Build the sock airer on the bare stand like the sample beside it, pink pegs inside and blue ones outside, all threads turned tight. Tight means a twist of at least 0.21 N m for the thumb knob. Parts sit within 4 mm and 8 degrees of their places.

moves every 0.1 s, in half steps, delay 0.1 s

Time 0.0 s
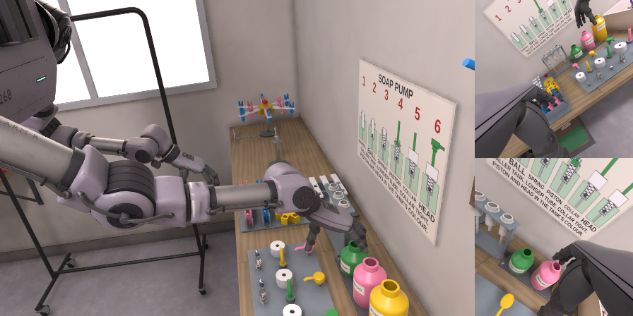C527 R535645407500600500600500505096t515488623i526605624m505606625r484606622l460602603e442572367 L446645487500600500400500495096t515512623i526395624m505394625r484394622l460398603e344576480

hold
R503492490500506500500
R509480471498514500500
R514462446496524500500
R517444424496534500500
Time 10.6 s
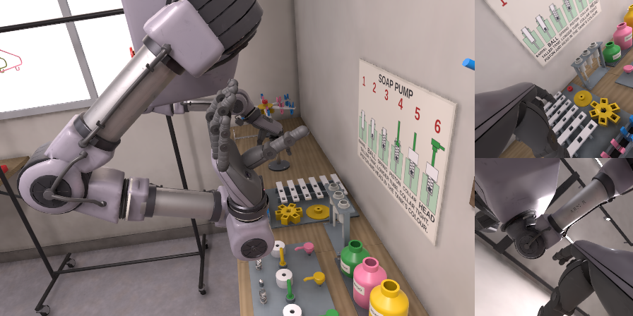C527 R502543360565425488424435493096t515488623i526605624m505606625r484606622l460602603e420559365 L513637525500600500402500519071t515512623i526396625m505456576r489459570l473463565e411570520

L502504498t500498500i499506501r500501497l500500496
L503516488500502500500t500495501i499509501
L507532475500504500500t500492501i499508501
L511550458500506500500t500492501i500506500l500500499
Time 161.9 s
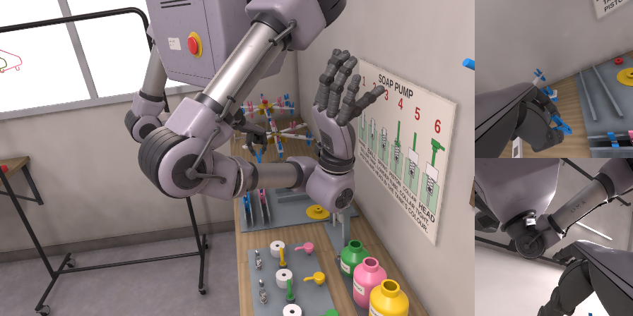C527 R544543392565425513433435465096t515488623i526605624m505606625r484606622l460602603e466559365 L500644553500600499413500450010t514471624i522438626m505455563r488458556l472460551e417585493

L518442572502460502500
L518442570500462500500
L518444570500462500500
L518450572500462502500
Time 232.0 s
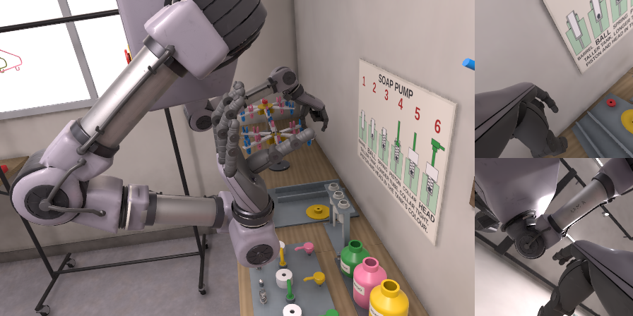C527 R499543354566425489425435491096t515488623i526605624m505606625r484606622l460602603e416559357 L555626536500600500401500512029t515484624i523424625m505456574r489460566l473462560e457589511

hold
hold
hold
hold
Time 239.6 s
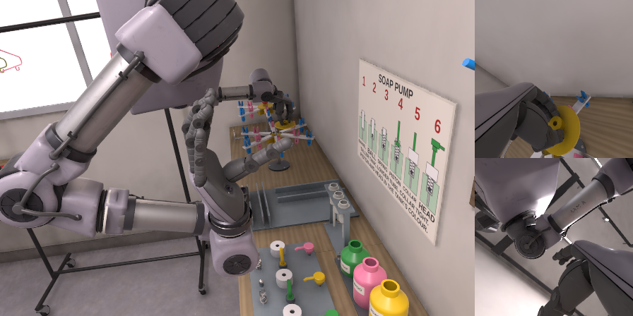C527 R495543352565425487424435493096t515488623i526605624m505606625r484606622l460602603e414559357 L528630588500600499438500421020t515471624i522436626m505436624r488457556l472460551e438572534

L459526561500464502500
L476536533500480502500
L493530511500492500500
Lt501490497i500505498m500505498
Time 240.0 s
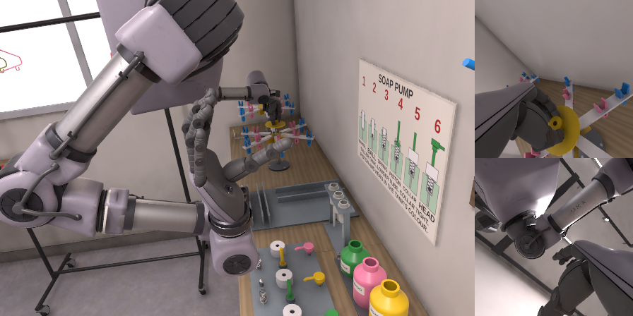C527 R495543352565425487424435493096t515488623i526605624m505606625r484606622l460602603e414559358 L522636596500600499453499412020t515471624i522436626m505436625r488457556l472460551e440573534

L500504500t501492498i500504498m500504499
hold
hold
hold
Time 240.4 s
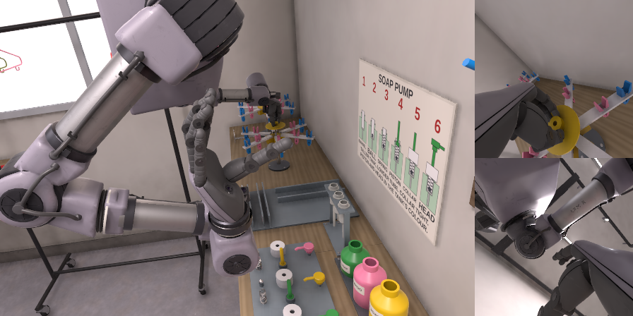C527 R495543352565425487424435493096t515488623i526605624m505606625r484606622l460602603e414559358 L522637596500600499453499412021t515471624i522435625m505435625r488457556l472460551e440573534

L500500500
L498504498500500498500
L498506498500500496500
L498508498
L500510500
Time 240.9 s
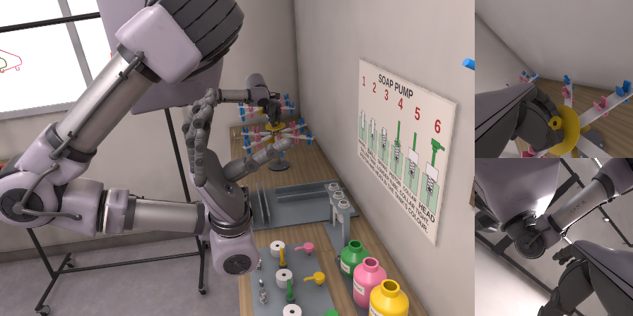C527 R495543352565425487424435493096t515488623i526605624m505606625r484606622l460602603e414559358 L521637596502600499453500412021t515471624i522435625m505435625r488457556l472460551e439573533

L502512500
L500512500
L500512500
L500512500
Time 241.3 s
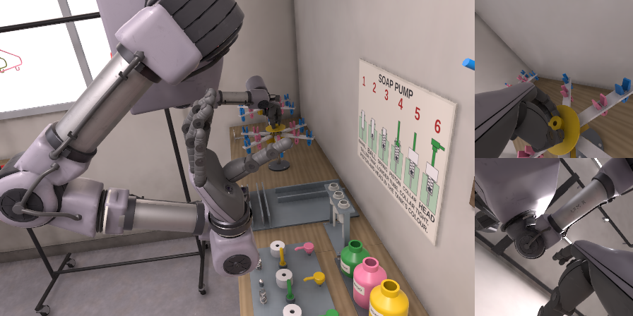C527 R495543352565425487424435493096t515488623i526605624m505606625r484606622l460602603e414559358 L521640596502600499453500412021t515471624i522435625m505435625r488457556l472460551e441575532

L502512500
L500512500
L500510500
L500512500
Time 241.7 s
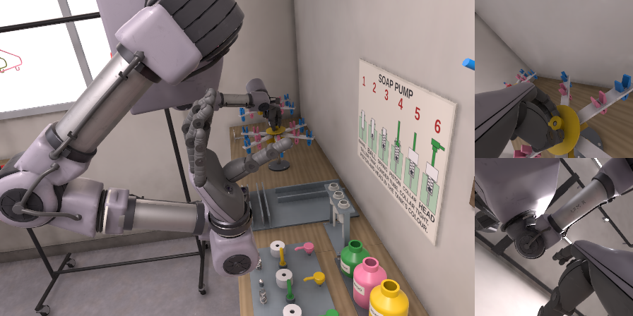C527 R495543352565425487424435493096t515488623i526605624m505606625r484606622l460602603e414559358 L522642596502600499453500412021t515471624i522435625m505435625r488457556l472460551e442576531

L500512500
L500512500
L500510500i500504499m500505498
L500508500
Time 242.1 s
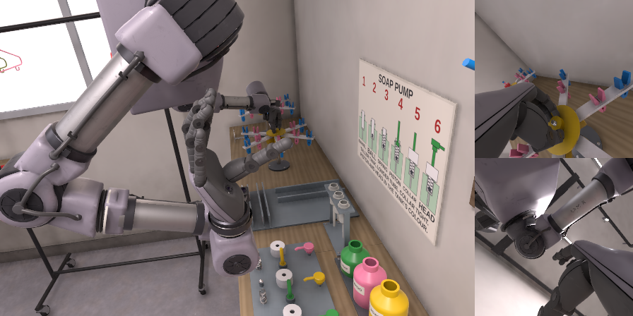C527 R495543352565425487424435493096t515488623i526605624m505606625r484606622l460602603e414559358 L522645596502600499453500412021t515471624i522435625m505435625r488457556l472460551e443577530

hold
hold
L500500500t501490498i500505499m500506498
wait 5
Lt500494499i500503500m500503499
L498498500t500499500i500501500m500501500
Lt500501500i500499500m500499500
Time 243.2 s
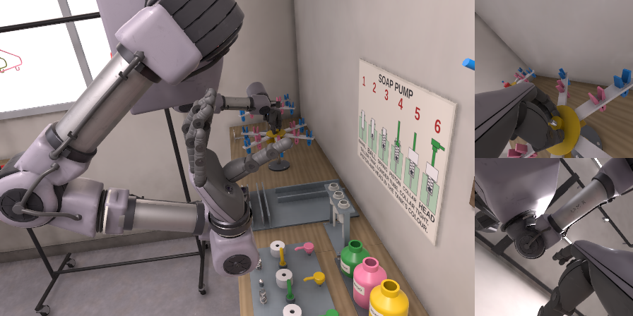C527 R495543352565425487424435493096t515488623i526605624m505606625r484606622l460602603e414559358 L522645596502600499453500412021t515472624i522435625m505436625r488457556l472460551e443577530

hold
Lt500501500i500499500m500499500
L502494500i500499500m500499500
L502480500t500504500i500496500m500496500
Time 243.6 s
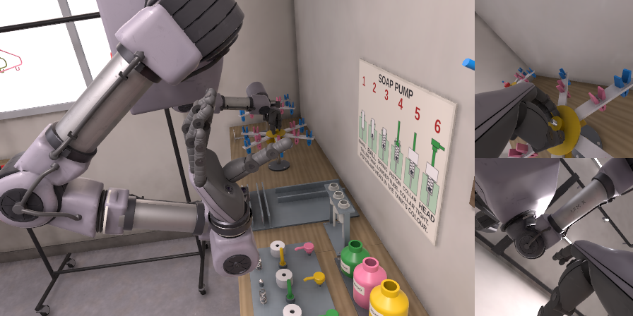C527 R495543352565425487424435493096t515488623i526605624m505606625r484606622l460602603e414559358 L521645596502600499453500412024t515473625i522434625m505434625r488457556l472460551e443577530

L500466496500502500500t500507500i501492500m500492500r500502504l500502503
L497448478500510500500r500503506l501502505
L496438452500520500500r500502508l501502506
L498438428500530500500l500501505
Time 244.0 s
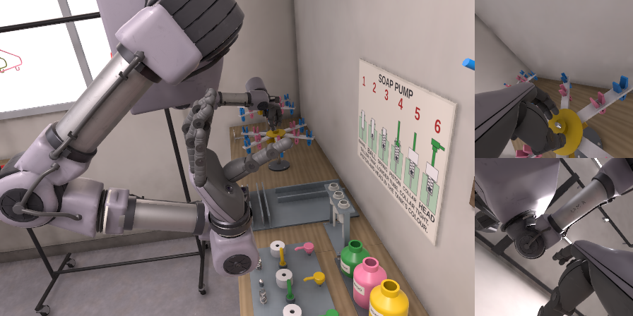C527 R495543352565425487424435493096t515488623i526605624m505606625r484606622l460602603e414559358 L521637593502600499449500414038t515479625i523427625m505427625r489460560l473462555e435571534

L500450413500536500500r500500504
L507466403500538500500l500500502
L512482398498538500500
L518502395498540502500r500500501
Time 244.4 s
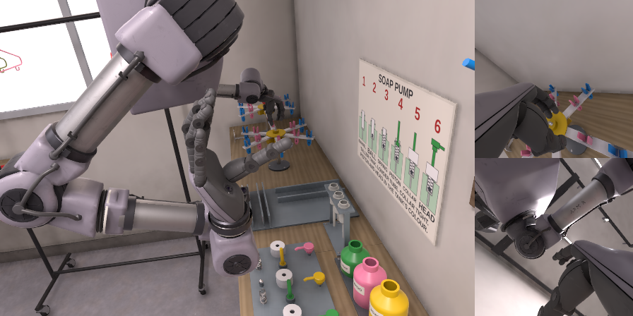C527 R495543352565425487424435493096t515488623i526605624m505606625r484606622l460602603e414559358 L522627575502600500429501429039t515480625i523426625m505426625r489460565l473462559e425565536

L521518401498538502500
L527534404498538500500
L530548412498538500500
L539556417500540500500
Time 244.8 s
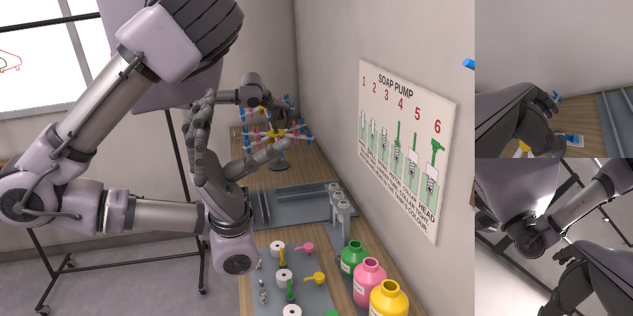C527 R495543352565425487424435493096t515488623i526605624m505606625r484606622l460602603e414559358 L527633553500600499411500454040t515480625i523426625m505426625r489460566l473462559e426577522

L545558420500538500500
L550556426500538500500
L554556425500538500500
L558556427500538500500
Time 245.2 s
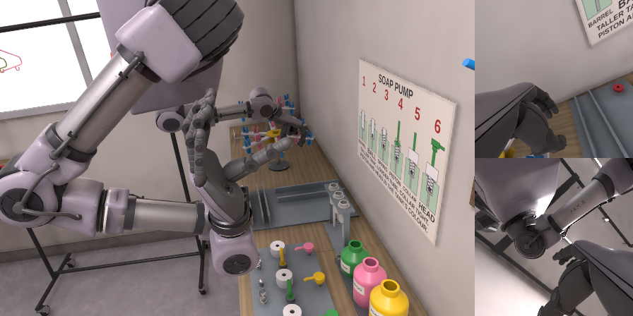C527 R495543352565425487424435493096t515488623i526605624m505606625r484606622l460602603e413559358 L536644538500600499403500477040t515480625i523426625m505426625r489460566l473462559e438589505

L558554427500538500500
L558554427500538500500
L556554429500538500500
L556554427500538500500
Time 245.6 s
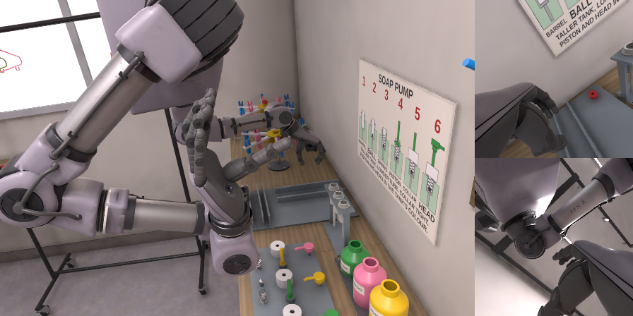C527 R495543352565425487424435493096t515488623i526605624m505606625r484606622l460602603e413559358 L548655523500600499400500504040t515480625i523426625m505426625r489460566l473462559e453594493

L556554429502538498500
L556554427502538498500
L556552429500536500500
L553554434500534500500
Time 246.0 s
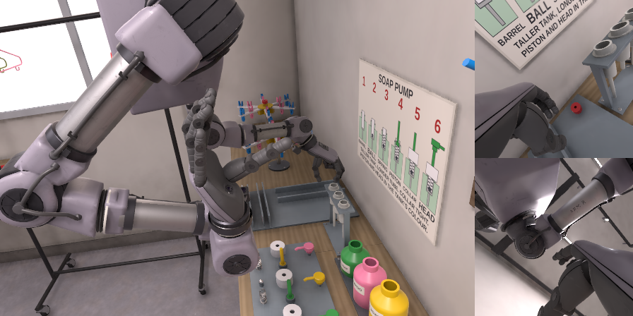C527 R495543352565425487424435493096t515488623i526605624m505606625r484606622l460602603e413559358 L560667508500600500405500531040t515480625i523426625m505426625r489460566l473462559e470594485

L546554444500530500500
L526552467500518500500
L509542489
L498528498
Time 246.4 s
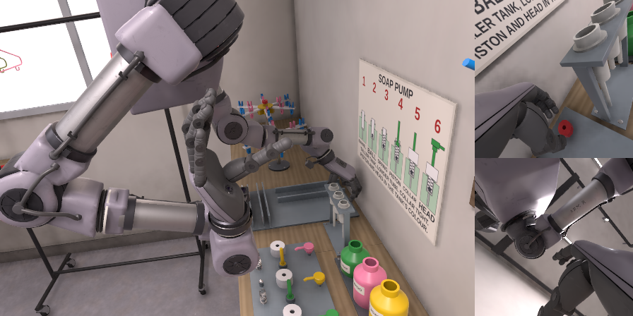C527 R495543352565425487424435493096t515488623i526605624m505606625r484606622l460602603e414559358 L568678498500600500412500547040t515480625i523426625m505426625r489460566l473462559e483591484

L498512500
hold
L500500502
hold
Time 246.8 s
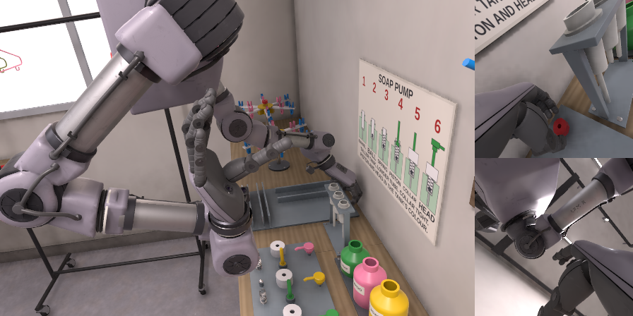C527 R495543352565425487424435493096t515488623i526605624m505606625r484606622l460602603e414559358 L568680498500600500411500546040t515480625i523426625m505426625r489460566l473462559e484591485

hold
hold
L500514500
L500526500
L500524500
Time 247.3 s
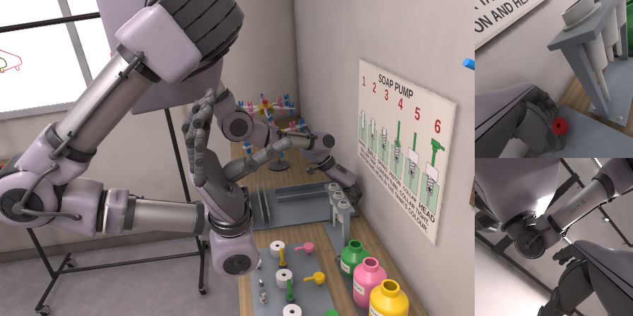C527 R495543352565425487424435493096t515488623i526605624m505606625r484606622l460602603e414559358 L568683498500600500411500546040t515480625i523426625m505426625r489460566l473462559e486590485

L500512500
hold
hold
L500500500
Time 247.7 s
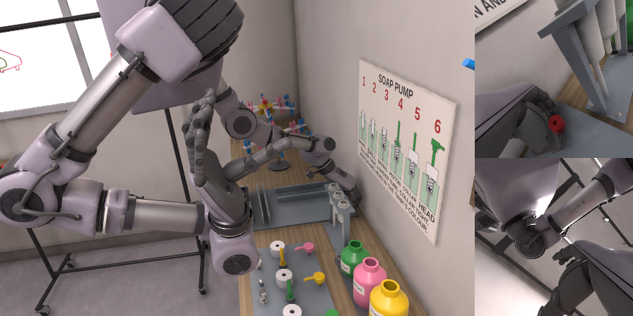C527 R495543352565425487424435493096t515488623i526605624m505606625r484606622l460602603e414559358 L568684498500600500411500546040t515480625i523426625m505426625r489460566l473462559e487589486

hold
L500502500t500497500i500502500m500501500
L500504500t500494500i499505500m500505500
Li499509500m500508500
L500502500t500495500i500505500m500505500
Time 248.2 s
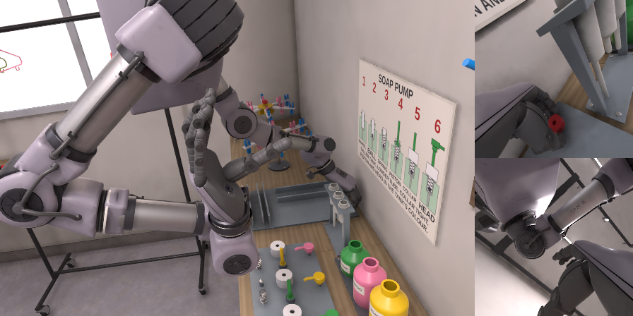C527 R495543352565425487424435493096t515488623i526605624m505606625r484606622l460602603e414559358 L567685498500600500411500546030t515476625i522431626m505430625r489460566l473462559e488589486

Lt500495500i499506500m500505500
Lt501498500i500501500m500501500
Lt501494498i500504499m500502499r500500499l500500499
Lt501489497i500505498m500504498r500500497l500500497
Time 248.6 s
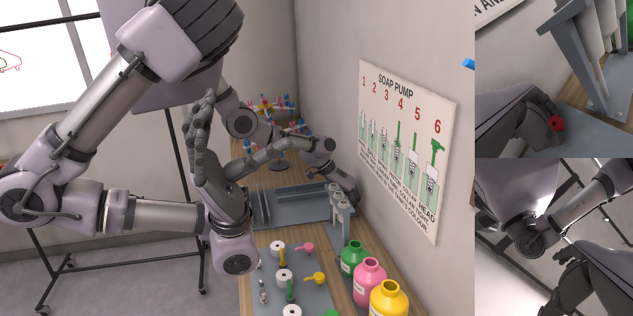C527 R495543352565425487424435493096t515488623i526605624m505606625r484606622l460602603e414559358 L568685498500600500411500546026t515474625i522433626m505433625r489460566l473462559e488589486

hold
Lt501489498i499507499m500505499r500500497
Lr500500497l500500498
L500496500t501489497l500500498
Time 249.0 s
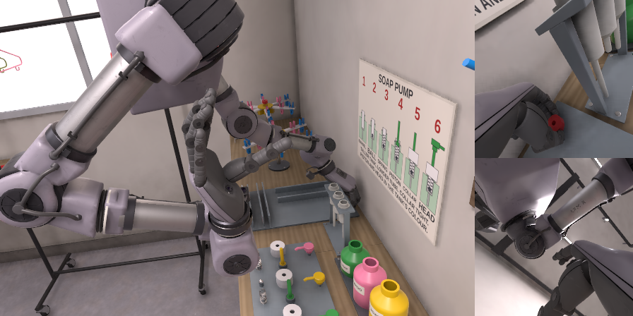C527 R495543352565425487424435493096t515488623i526605624m505606625r484606622l460602603e414559358 L568685498500600500411500546024t515473625i522434626m505434625r489460561l473462555e488589486

L500482498t501488497i499507498m500505498r500500497l500500498
L500462500l500499498
L493448513500490500500m500506498r500499497l500499498
L486442532500478500500t501487497r500499497l500499498
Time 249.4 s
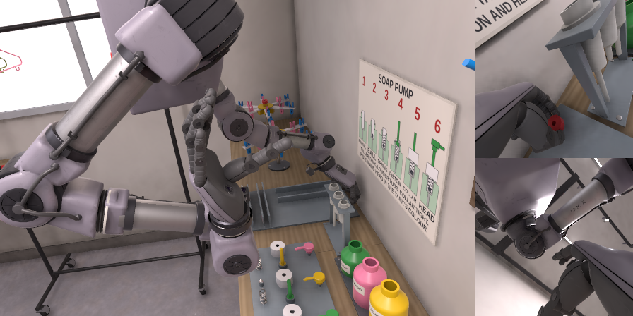C527 R495543352565425487424435493096t515488623i526605624m505606625r484606622l460602603e414559358 L567678499500600500410500544024t515473624i522434626m505434625r488459559l473461553e482591484

L472448558500458500500t501486496i499508498l500499498
L463454579500440500500r500499498
L456460592500430500500l500499499
L456462592500430500500r500498499
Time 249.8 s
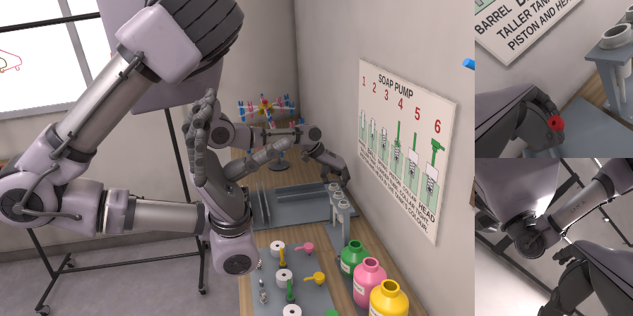C527 R495543352565425487424435493096t515488623i526605624m505606625r484606622l460602603e414559358 L560668514500600500400500508024t515473624i522434626m505434625r488458556l472460551e467595485

L458462591502430500500
L458462593502430500500
L457460596502428500500
L458460593500430500500
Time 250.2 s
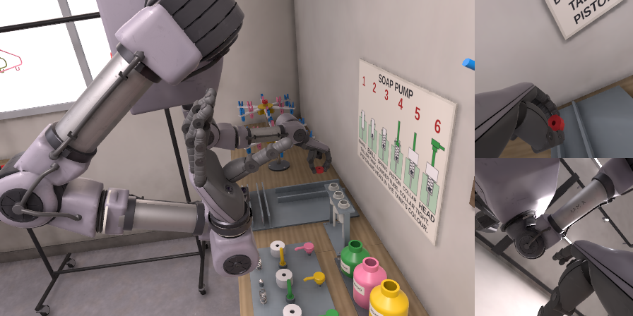C527 R495543352565425487424435493096t515488623i526605624m505606625r484606622l460602603e414559358 L551660533500600500409500459024t515473624i522434626m505434625r488457555l472460551e457595490

L458462591500430500500
L458462593502428500500
L457462596502428500500
L456462594502430500500
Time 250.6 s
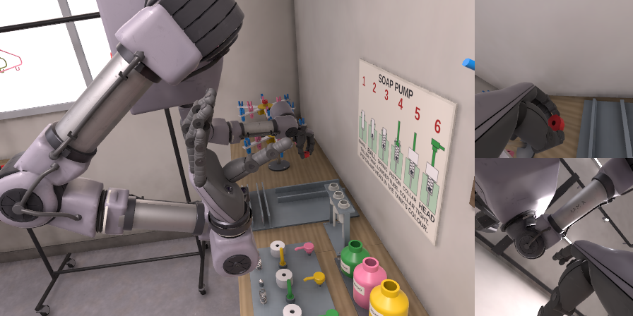C527 R495543352565425487424435493096t515488623i526605624m505606625r484606622l460602603e414559358 L543652552501600499441500419024t515473624i522434626m505434625r488457555l472460551e454593498

L456460594502430502500
L458462593500430502500
L458460593500430502500
L458462593500430502500
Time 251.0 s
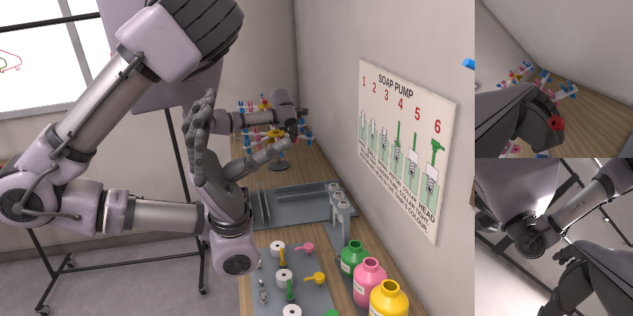C527 R495543352565425487424435493096t515488623i526605624m505606625r484606622l460602603e414559358 L533643573501600500493500400024t515473624i522434626m505434625r488457555l472460551e456590509

L457460596500428502500
L458460593500430502500
L460464587500434502500
L464472575500442502500
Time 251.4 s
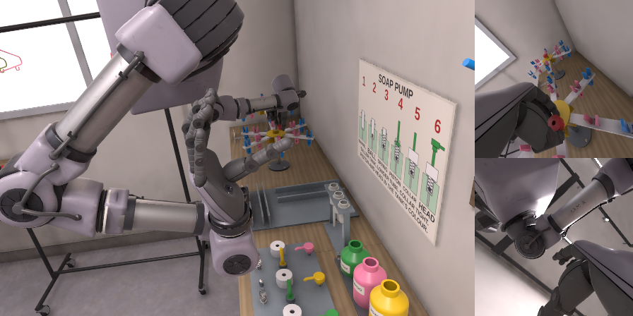C527 R495543352565425487424435493096t515488623i526605624m505606625r484606622l460602603e414559358 L525636590501600500535500406024t515473624i522434626m505434625r488457555l472460551e464583521

L476494553500460502500
L485516530500478502500
L493520509
L498510502
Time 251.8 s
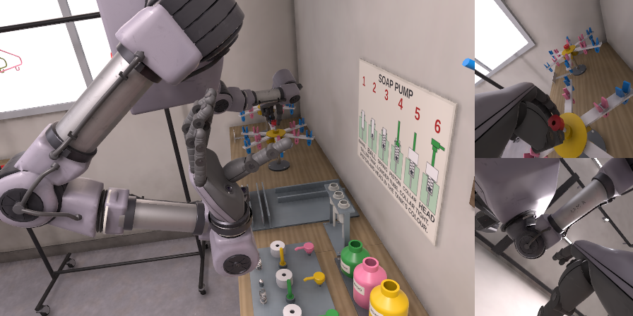C527 R495543352565425487424435493096t515488623i526605624m505606625r484606622l460602603e414559358 L521637597500600500553500415024t515473624i522434626m505434625r488457555l472460551e470580525

L502502500
hold
hold
hold
hold
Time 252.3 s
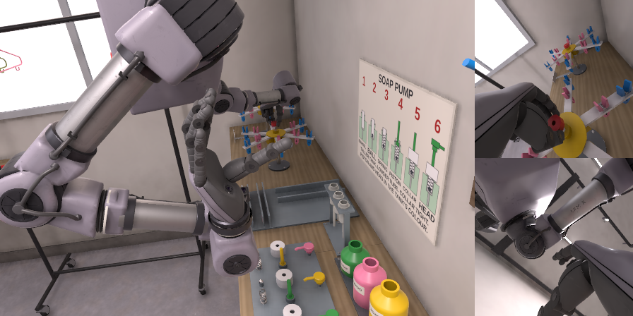C527 R495543352565425487424435493096t515488623i526605624m505606625r484606622l460602603e414559358 L522637597500600500553500415024t515473624i522434626m505434625r488457555l472460551e471580524

L500504498
L500510498
L502510498
L504506498
L504502500
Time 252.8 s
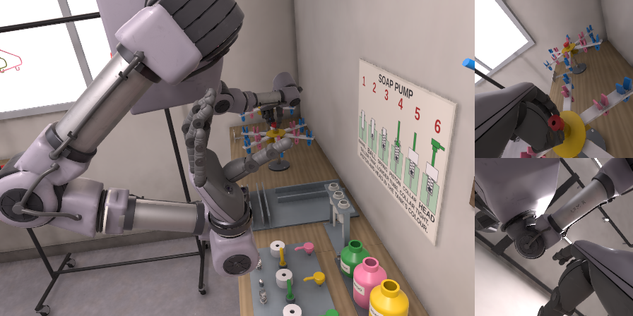C527 R495543352565425487424435493096t515488623i526605624m505606625r484606622l460602603e414559358 L522639596500600500553500415024t515473624i522434626m505434625r488457555l472460551e471581524

L500502502
L498502502
L496502500
hold
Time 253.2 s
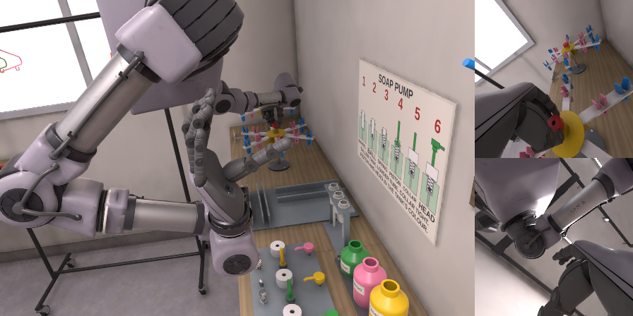C527 R495543352565425487424435493096t515488623i526605624m505606625r484606622l460602603e414559358 L522639597500600500553500415024t514473624i522434626m505434625r488457555l472460551e471581524

L498500498
L500500498
L502500496
L504500498t501487497m500507497
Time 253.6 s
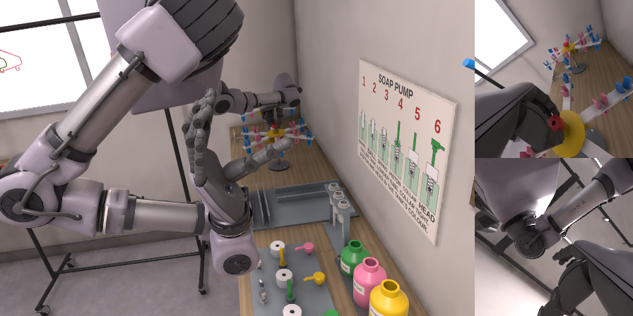C527 R495543352565425487424435493096t515488623i526605624m505606625r484606622l460602603e414559358 L522639596500600500553500415024t515472624i522434626m505434625r488457555l472460551e471581524

L504500500
L502504500
L500508500
L500510500
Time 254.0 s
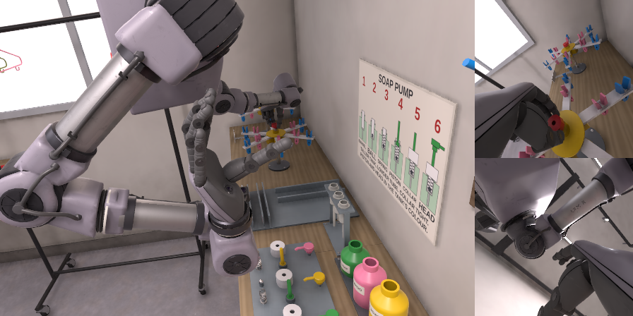C527 R495543352565425487424435493096t515488623i526605624m505606625r484606622l460602603e414559358 L522640597500600500553500415024t515473624i522434626m505434625r488457555l472460551e472581523

L500512500
L500510498
hold
L500504498
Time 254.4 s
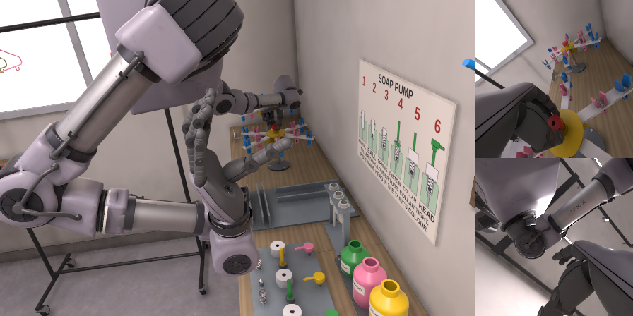C527 R495543352565425487424435493096t515488623i526605624m505606625r484606622l460602603e414559358 L522641597500600500553500415024t514473624i522435626m505434625r488457555l472460551e472581523

hold
hold
L500504498500508500500
L500504498500520500500
L500504498500538500500
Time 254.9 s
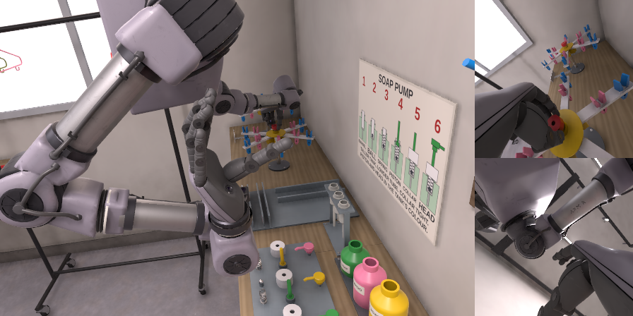C527 R495543352565425487424435493096t515488623i526605624m505606625r484606622l460602603e414559358 L522641597500600501547501412024t514473624i522435626m505434625r488457555l472460551e470581523

L500504498500554498500
L498504496500564498500
L498504496498574500500
L498504496498568500500
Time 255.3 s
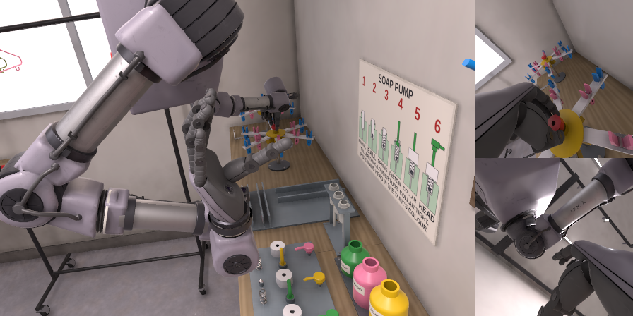C527 R495543352565425487424435493096t515488623i526605624m505606625r484606622l460602603e414559358 L522641597500600500506500400023t515473624i522435626m505434625r488457555l472460551e456581525

L498504498500556500500
L498504498500536500500
L498504498500516500500
hold
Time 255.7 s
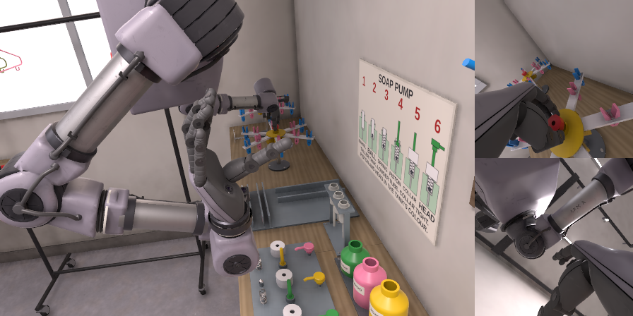C527 R495543352565425487424435493096t515488623i526605624m505606625r484606622l460602603e414559358 L522641597500600501478500402024t515473624i522435626m505434624r488457555l472460551e448579528

hold
Lt500491498i500506498m500504499
L498502498t500497500i500502500m500501500
Lt500501500i500499500m500499500
L498502498500498500500
L498500500500484500500t500501500i500499500m500499500
L500496502498466500500t500501500m500499500
